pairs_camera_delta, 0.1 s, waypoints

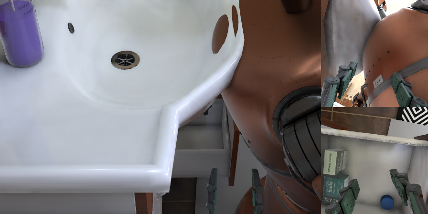R 108 13 1681, -4 70 72, 93 -24 28, 63. L 154 150 1098, -1 -99 -16, 99 0 -10, 71. Camera 1476, -3 -71 -70

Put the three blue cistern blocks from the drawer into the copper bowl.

R: position x=+20 y=+69 z=-18 rotation rx=-7.1 ry=+12.3 rz=+1.6 | L: position x=+0 y=-1 z=+0
